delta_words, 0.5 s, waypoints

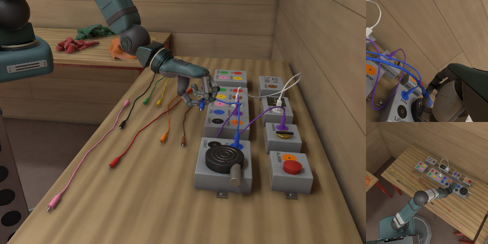R 52 346 742, 32 91 -28, 85 -40 -33, 0, tips 18 36 106, 19 58 108, 6 45 63. Base. Camera 481, 0 46 89, 100 0 0

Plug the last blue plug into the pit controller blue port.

R right 39 up 12 away 66 tipaway 28 cw 12 tipright 17 close 1t501507497i501492496m500500500 B500500500
